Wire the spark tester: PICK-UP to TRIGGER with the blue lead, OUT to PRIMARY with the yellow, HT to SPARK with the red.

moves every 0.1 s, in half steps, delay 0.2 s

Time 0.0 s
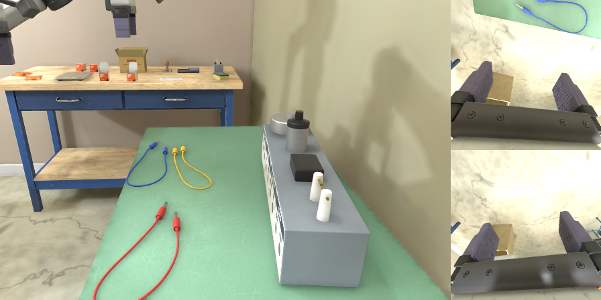C522 R392524411500600500509500400094e344493346 L429516511500600500508500400094e362485555

hold
B503500499
B510500496
B520500492
B531500488
B541501484
B550502481
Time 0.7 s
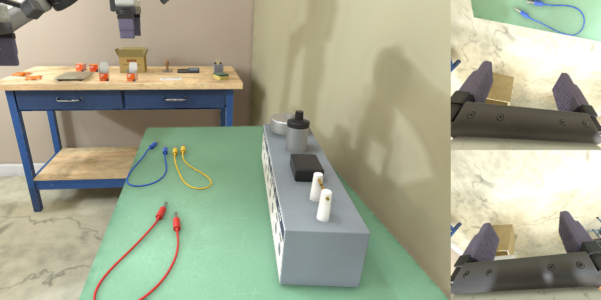C522 R397524409500600500507500400094e349493345 L436517508500600500506500400094e370485554

B557502478
B563503476
B567504474
B570506472
B571508472
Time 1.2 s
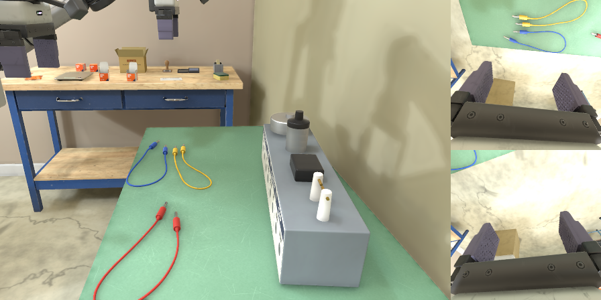C522 R422524403500600500499500400094e368493343 L469516499500600500498500400094e406485549

B571509472
B569510473
B565511474
B560511476
B554511479
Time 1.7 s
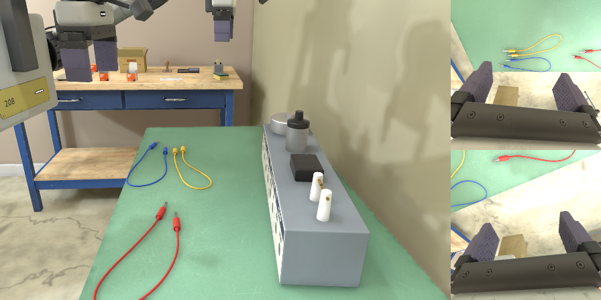C522 R451524396500600500489500401094e391493342 L507516487500600500489500401094e449485543

B546510482
B536509485
B526507489
B517504493
hold
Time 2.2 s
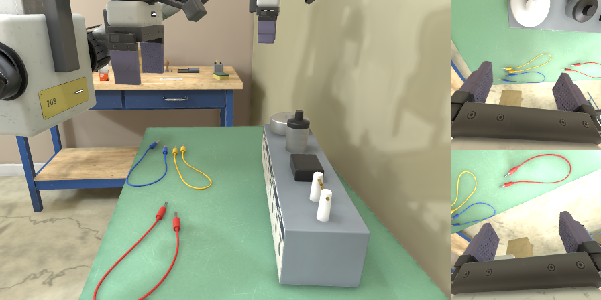C522 R468524392500600500482500402094e405493342 L530516479500600500482500402094e476485539

hold
hold
hold
hold
hold
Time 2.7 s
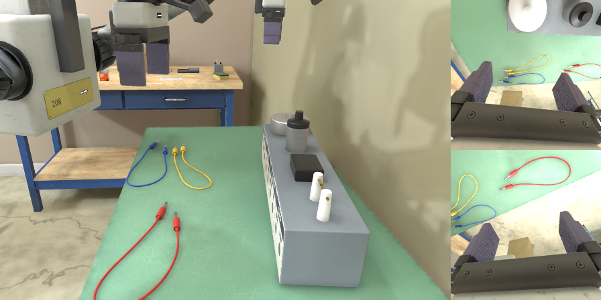C522 R469524392500600500482500402094e406493341 L531517479500600500482500402094e478485539

hold
hold
E497509
E489532
E479561
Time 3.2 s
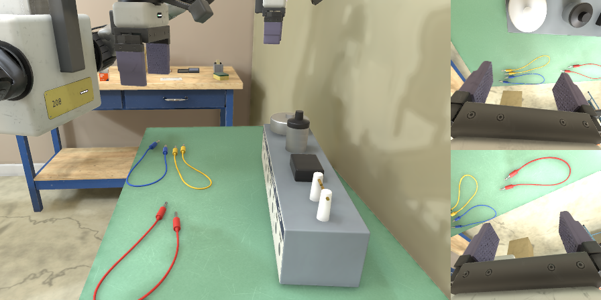C522 R469524392500600500482500402094e406493341 L531516478500600500482500402094e478485539

E472582
E471583
E479561
hold
hold
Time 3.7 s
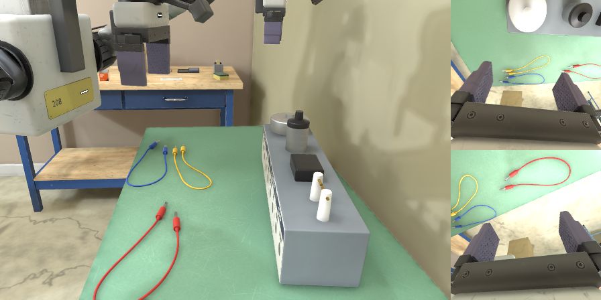C522 R469524392500600500482500402094e406493341 L531516478500600500482500402094e478485539

hold
hold
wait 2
R499504510500496500460 L502502496500504500480
R496510524499488498460 L505506490499510498500
R494520548500478496460 L511514477500522496500
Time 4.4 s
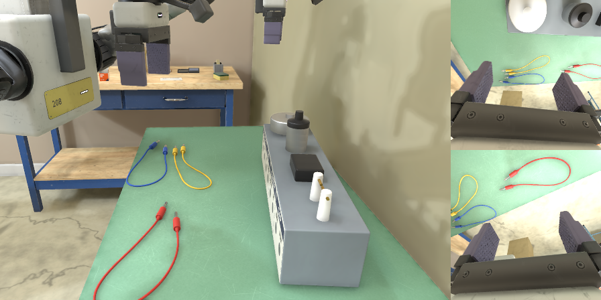C522 R469524392500600500482500402094e407493342 L531516478500600500482500402094e478485538

R492530566500468493500 L515520467499530494500
R490536579500464493460 L519526462497534492500
R488536583500462493460e537492522 L519526462497536492500
R489538585501462494460e539490525 L519528462496536493500
R489538582503460493466e543494528 L518528461496536493500
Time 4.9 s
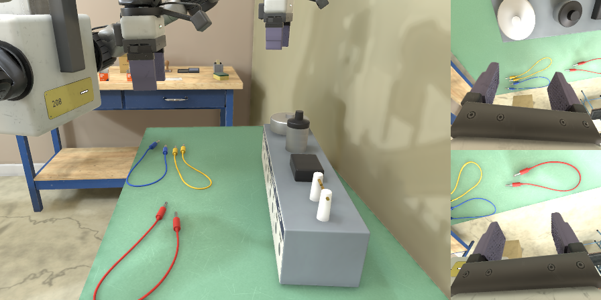C522 R467531407505600500506500400064e414492345 L535521471504600498460500408074e480489532

R489540582503460493500e547498530 L517530463496536493500
R489538582503460493500e550498532 L516530464496536493500
R490542583503462493500e554500537 L516532464494536494500
R489540582505462492500 L516532464494536494500
R489542582506462494500 L514536466494536494500
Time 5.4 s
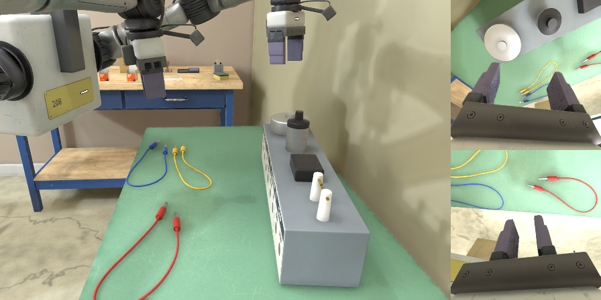C522 R464541428510599504541500409025e426491354 L539529462508599493432500426074e482495525

R489542582504460495500 L512536467492536495500
R489544582504460495500 L511538472492536495500
R488544580506462494500e556514552 L511540472492538495500
R488546580507462496500e554516556 L509542473493536497500
R487546578507462496500 L507542472493536497500
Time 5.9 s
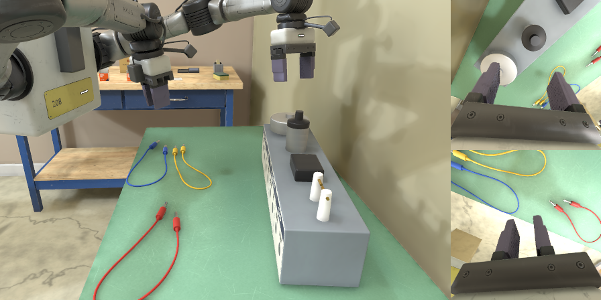C522 R462552449512599511570500428025e441494366 L543538453509598484412500452074e485504521

R487548578507460496500 L504542479493536497500e505526490
R487548578507460496500 L504540483493534497500
R489550577507462496500 L503532489494524499500
R489552577508462497500 L499520491496514500500
R488554576508462497500 L501508497497506499500
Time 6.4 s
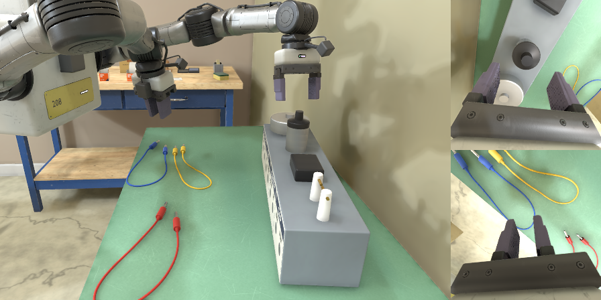C522 R458565470510597521590500457025e455502382 L544549448504597476402500482074e486511517

R489554573508462497500
R488554571508462497500e531544565
R488556571507462500500
R487558567507462500500
R488556561507464500500
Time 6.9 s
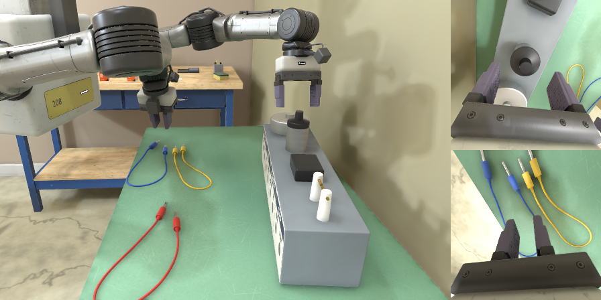C522 R455579489503595530599500490025e464514399 L544550447503597474401500486074e486512518

R491542546506472499500
R495526529504484500500
R497512511
R501504502500498500500
hold
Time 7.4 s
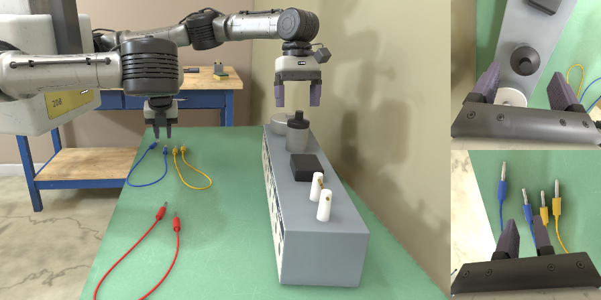C522 R453590501495594534599500514025e467524408 L544550447504597474401500486074e486512518

hold
R500516500 L501508497
R499534498 L501518494
R499544498 L501536490
R499542498500498500500 L502548487
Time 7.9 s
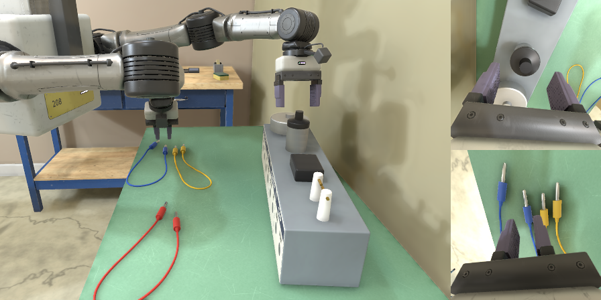C522 R453592501495594534599500514025e468526408 L544551447504597474401500486074e486513517

R500538500e501522506 L502558485
R500532500e502514503 L501554486
R500524500 L500542488
R500516500 L501526494
L501512497
